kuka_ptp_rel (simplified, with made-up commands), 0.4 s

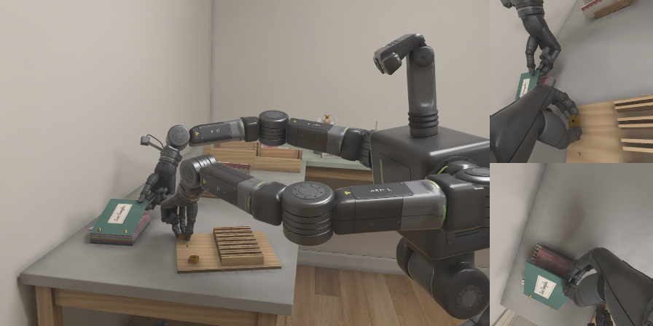R joints 109 39 -108 51 -52 60 -63, 731 -273 67, 47 81 -35, -6 -36 -93, 1, tips 15 38 124, 24 54 125, 6 53 125, -10 43 56, -22 42 51. L joints 95 -1 -80 55 85 -58 -10, 616 -143 24, 0 0 -100, -45 89 0, 20, tips 15 -29 124, 24 -64 125, 6 -65 126, -10 -40 66, -21 -39 59. Torso joints 165. Base. Camera 633 942 477, -15 -96 -23, -99 15 4

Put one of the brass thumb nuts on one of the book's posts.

R: PTP_REL {A1 3.22, A2 -5.97, A3 -4.67, A4 -5.05, A5 -4.80, A6 7.45, A7 3.75}
R: GRIP(23.9)
R: SET_thumb({thumb_x 0.1, thumb_y -13.3, thumb_z -0.2})
R: SET_index({index_x 0.6, index_y 13.6, index_z -0.4})
R: SET_middle({middle_x 0.1, middle_y 13.7, middle_z -0.3})
R: SET_ring({ring_x 0.8, ring_y -2.8, ring_z 4.2})
R: SET_little({little_x -0.4, little_y -1.0, little_z 3.0})
L: PTP_REL {A1 0.07, A2 -0.09, A3 0.05, A4 -0.16, A5 0.04, A6 -0.07, A7 -0.08}
L: GRIP(0.0)
L: SET_thumb({thumb_x 5.0, thumb_y -42.2, thumb_z -23.2})
L: SET_index({index_x -3.8, index_y 21.0, index_z -9.1})
L: SET_middle({middle_x -0.9, middle_y 19.2, middle_z -11.2})
L: SET_ring({ring_x 0.0, ring_y 0.0, ring_z -3.0})
L: SET_little({little_x -0.3, little_y 0.0, little_z -3.1})
